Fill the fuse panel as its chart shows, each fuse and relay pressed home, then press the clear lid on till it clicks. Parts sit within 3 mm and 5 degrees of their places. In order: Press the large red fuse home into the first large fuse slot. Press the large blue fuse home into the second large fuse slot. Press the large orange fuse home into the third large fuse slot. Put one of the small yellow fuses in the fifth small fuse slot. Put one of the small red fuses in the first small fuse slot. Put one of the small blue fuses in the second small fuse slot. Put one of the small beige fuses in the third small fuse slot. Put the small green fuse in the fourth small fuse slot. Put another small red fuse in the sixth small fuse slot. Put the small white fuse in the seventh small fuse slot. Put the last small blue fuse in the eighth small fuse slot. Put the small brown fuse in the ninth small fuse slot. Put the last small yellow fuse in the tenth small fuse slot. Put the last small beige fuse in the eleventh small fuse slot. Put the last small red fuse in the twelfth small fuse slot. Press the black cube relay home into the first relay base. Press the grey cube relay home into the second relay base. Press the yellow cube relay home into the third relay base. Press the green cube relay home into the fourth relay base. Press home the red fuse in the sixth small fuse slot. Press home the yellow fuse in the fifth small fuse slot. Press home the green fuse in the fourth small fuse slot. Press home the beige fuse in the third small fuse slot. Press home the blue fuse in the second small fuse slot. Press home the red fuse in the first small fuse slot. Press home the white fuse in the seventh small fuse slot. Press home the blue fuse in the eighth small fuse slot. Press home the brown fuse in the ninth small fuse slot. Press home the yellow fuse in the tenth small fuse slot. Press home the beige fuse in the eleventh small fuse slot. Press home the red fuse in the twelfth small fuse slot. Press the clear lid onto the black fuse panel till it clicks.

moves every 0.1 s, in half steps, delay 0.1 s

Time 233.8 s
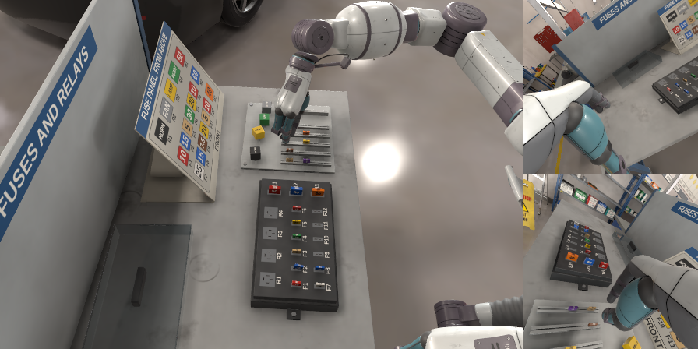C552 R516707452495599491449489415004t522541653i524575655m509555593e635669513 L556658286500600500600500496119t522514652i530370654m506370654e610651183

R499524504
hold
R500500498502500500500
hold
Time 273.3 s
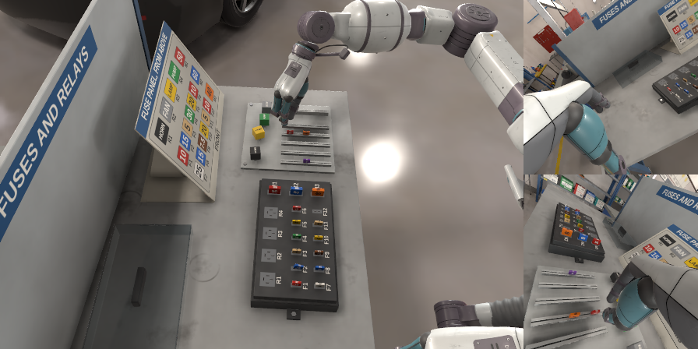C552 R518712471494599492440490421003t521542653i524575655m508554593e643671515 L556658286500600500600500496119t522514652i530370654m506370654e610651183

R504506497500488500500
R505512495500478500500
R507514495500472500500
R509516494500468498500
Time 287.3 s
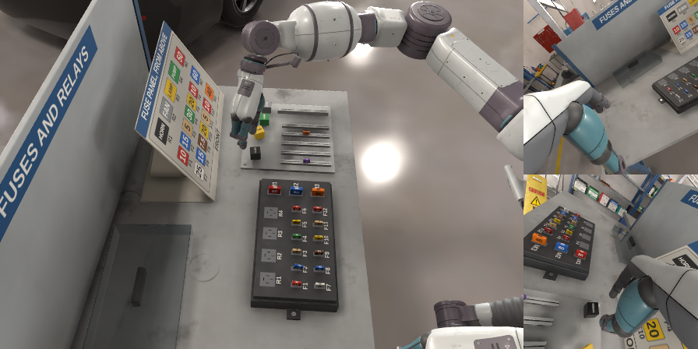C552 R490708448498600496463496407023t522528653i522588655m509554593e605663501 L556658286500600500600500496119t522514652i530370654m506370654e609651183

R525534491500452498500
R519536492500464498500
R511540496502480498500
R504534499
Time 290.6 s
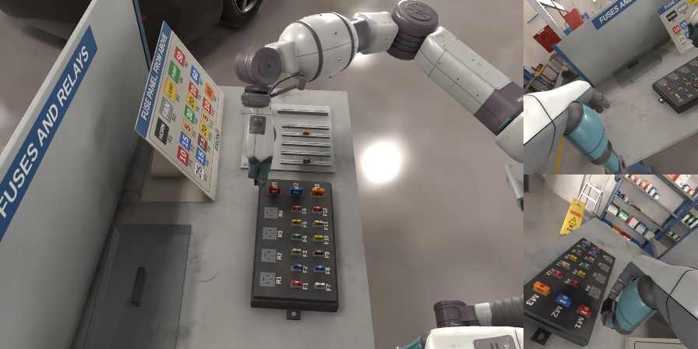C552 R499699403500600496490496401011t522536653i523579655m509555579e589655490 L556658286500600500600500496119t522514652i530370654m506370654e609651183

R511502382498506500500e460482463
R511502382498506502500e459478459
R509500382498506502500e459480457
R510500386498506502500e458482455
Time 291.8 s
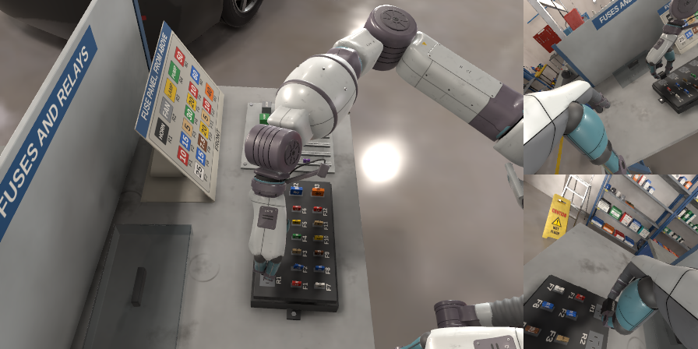C552 R503704352500600496481496402011t522536653i523579655m509555579e571649470 L556658286500600500600500496119t522514652i530370654m506370654e610651183

Re500502500
hold
hold
hold
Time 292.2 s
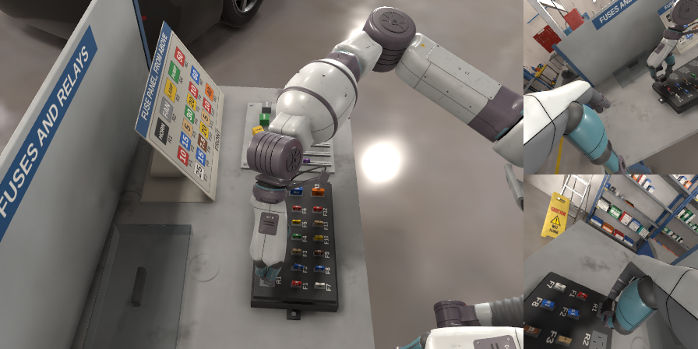C552 R503707351499600496480496402011t522536653i523579655m509555579e571650470 L556658286500600500600500496119t522514652i530370654m506370654e609651183

R500500498
R499502496500502500500
R499504496
R500506498500502500500
R500508498
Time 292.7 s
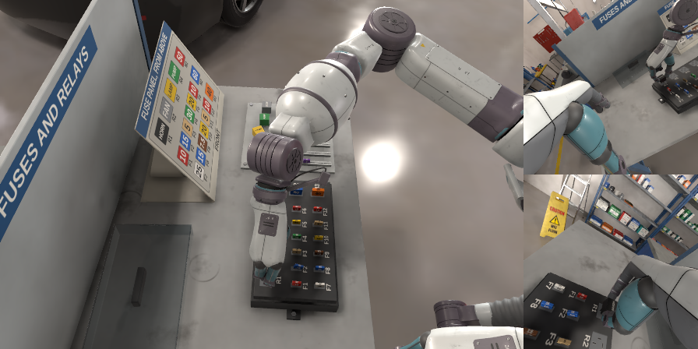C552 R503708351499600496479496402011t522536653i523579655m509555579e570649470 L556658286500600500600500496119t522514652i530370654m506370654e609651183

R500510500
R500512500
R498512500
R500508500
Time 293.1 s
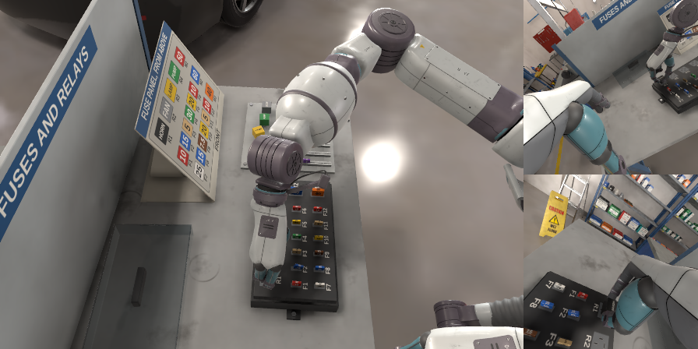C552 R503709351499600496479496402011t521536653i523579655m509555579e570650470 L556658286500600500600500496119t522514652i530370654m506370654e609651183

Rt503514497
hold
hold
R498510500t503522494i503479493
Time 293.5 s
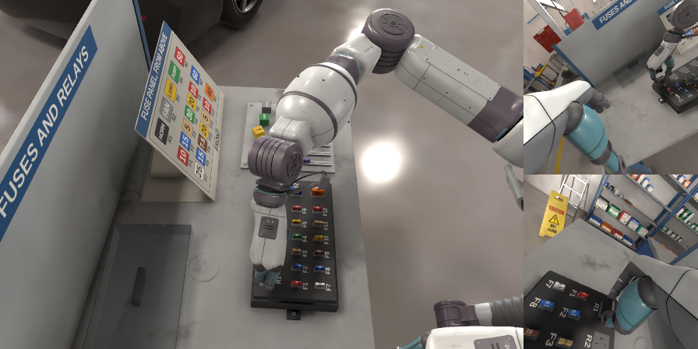C552 R503710351499600496479496402011t521536653i523578655m509555579e570651470 L556658286500600500600500496119t522514652i530370654m506370654e609651183

R498516500t503524493i504477492
R500522500t503525492i504476491e498504498
R500524500t504525492e498504498
R498528500e498504498
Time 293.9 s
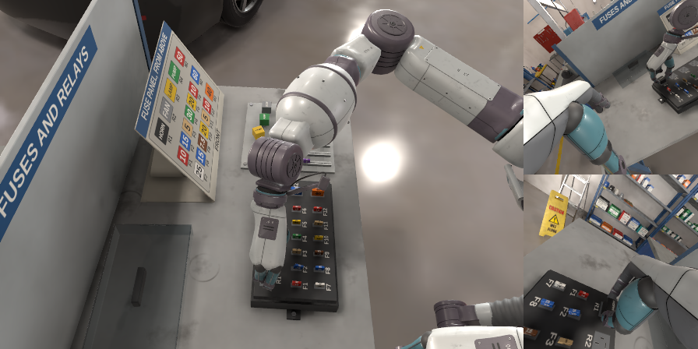C552 R503711351499600496479496402010t521536653i523578654m509555579e570651470 L556658286500600500600500496119t522514652i530370654m506370654e609651183

R498532500
R498530500t502525493i504476492
hold
hold
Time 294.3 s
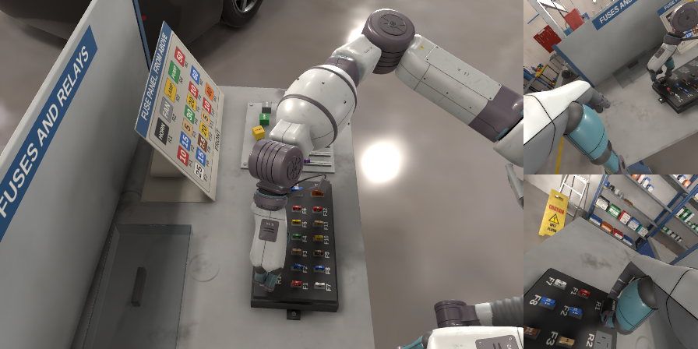C552 R503712351498600496479495402010t521536653i523578654m509555579e570651470 L557658286500600500600500496119t522514652i530370654m506370654e609651183

hold
R498516500t502513497i502488497
R498510500t501500500i500499500
R498506500t500499500i500501500
R500498500
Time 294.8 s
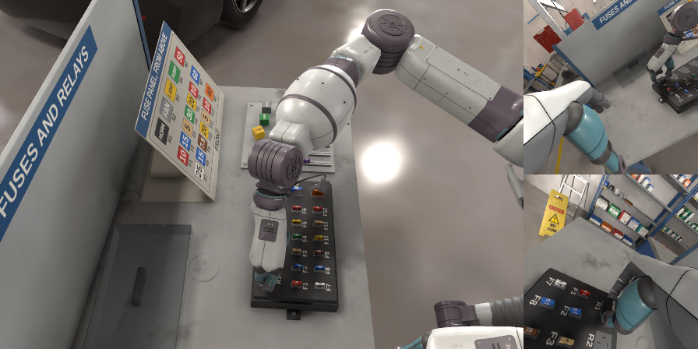C552 R503712351499600496479496402012t521535653i523579655m509555579e570651470 L556658286500600500600500496119t522514652i530370654m506370654e609651183

R500478500t500500499
R501460504500502500500t500499500i500501500
R501452516500510500500t500496500i499505500m500500501e519470513
R502456532500520500500t501494501i499508500m500499506
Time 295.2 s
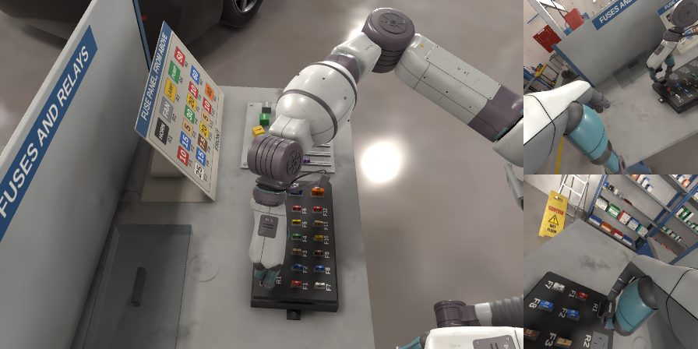C552 R503708351499600496478496403014t521533653i523580655m509555579e570650470 L556658286500600500600500496119t522514652i530370654m506370654e609651183

R502470551500532500500m500500507
R503486567500542500500m500500507
R503496587498554500500t500499500m499500507
R506498601498562500500m499499506e579488568
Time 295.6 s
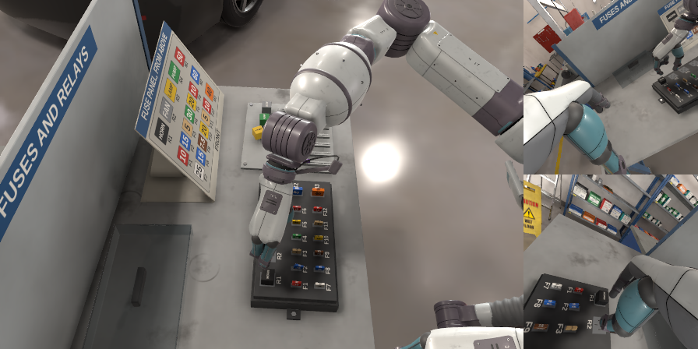C552 R503703364498600496451496413023t522528654i522588655m509555588e582643480 L556658286500600500600500496119t522514652i530370654m506370654e609651183

R507498609500568500500m500500503e577512570
R507498609500570500500m500500502e572526565
R505500609502572502500m500500502e565536559
R505500609502572502500e558532548
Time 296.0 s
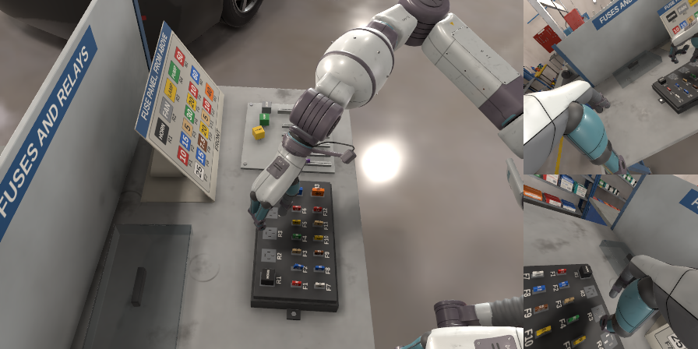C552 R505702384497600496419495441023t522528653i522589655m509554591e594645491 L556658286500600500600500496119t522514652i530370654m506370654e610651183

R505500609502572500500e554516538
R503500609502570500500e547520533
R503498609502570502500e538528527
R504502611502572500500e531522520
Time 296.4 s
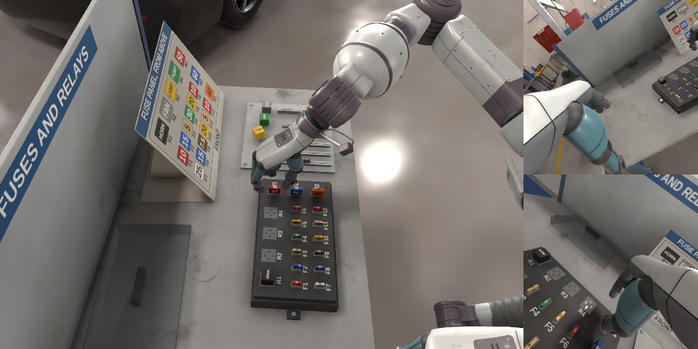C552 R506702406496600498401496487023t522528653i522589655m508554593e606650500 L556658286500600500600500496119t522514652i530370654m506370654e609651183

R504502611504572499500e525508515
R504500611504572499500e518502509
R505500609504572499500e514502507
R504500611504572499500e507500503
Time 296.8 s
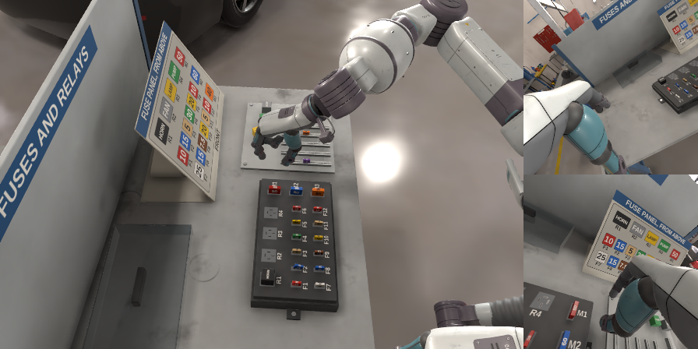C552 R507702431495600500409496542023t522528653i522589655m508554593e613654504 L556658286500600500600500496119t522514652i530370654m506370654e609651183

R504500611504572497500e502494500
R504502611504572497500e498496498
R504500611504572497500e496500499
R504500611504572499500e491500496
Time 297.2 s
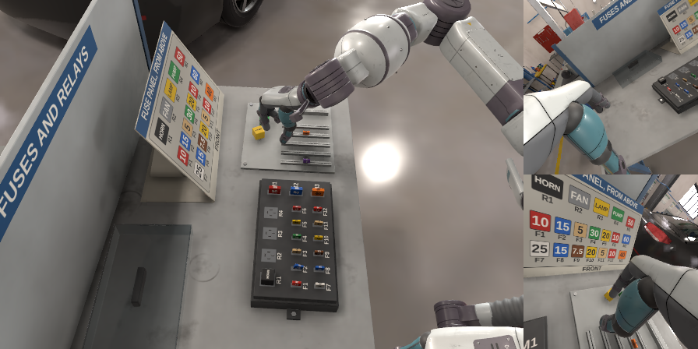C552 R508702453497600502440496580023t522528653i522589655m508554593e615654505 L556658286500600500600500496119t522514652i530370654m506370654e610651183

R504500611504572497500e489496494
R503500609504572497500e487500494
R503500607502570498500e482498491
R502502602502566498500e482490489
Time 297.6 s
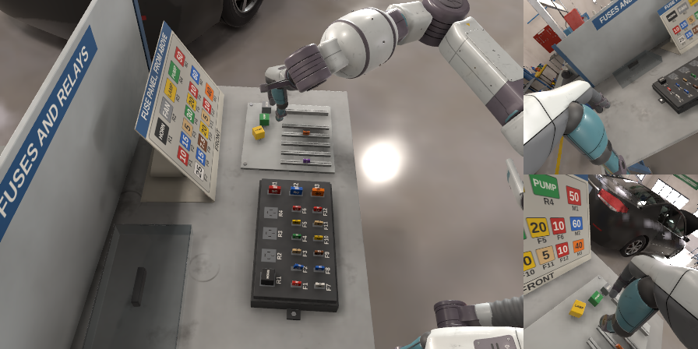C552 R510703475499600503485497599023t522528653i522589655m508554593e613654504 L556658286500600500600500496119t522514652i530370654m506370654e609651183

R501502589504556497500e482490489
R502506571504546497500e486496493
R503518548502532498500e487504494
R502526528502520498500e489506496
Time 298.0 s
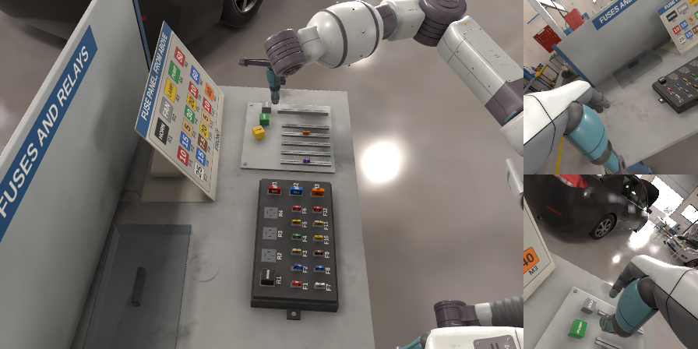C552 R510703490500600503516497599023t522528653i522589655m508554593e612653503 L556658286500600500600500496119t522514652i530370654m506370654e609651183

R500520512
R499508504502502500500
hold
hold
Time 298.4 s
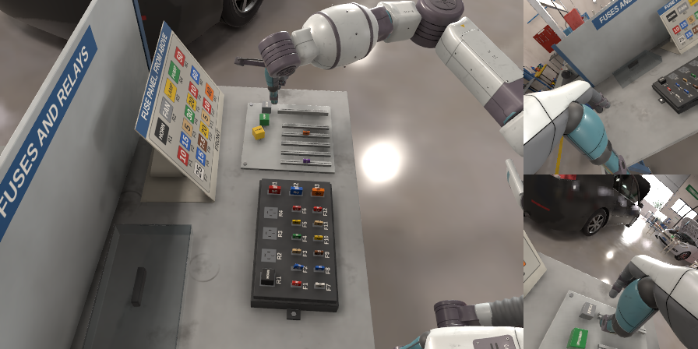C552 R510707492501600504522496597023t522528653i522589655m508554593e610654503 L556658286500600500600500496119t522514652i530370654m506370654e609651183

hold
R482516500
R465530501
R459544500
R467546500
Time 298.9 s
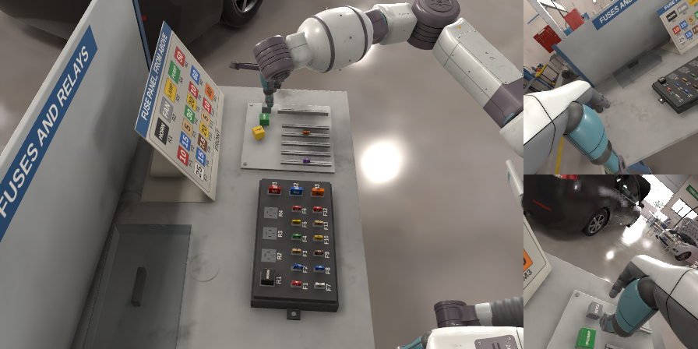C552 R505711492502600504522496597023t522528653i522589655m508554593e606655501 L556658286500600500600500496119t522514652i530370654m506370654e610651183

R482544500500498502500
R494534501e496506499
R500520500
hold
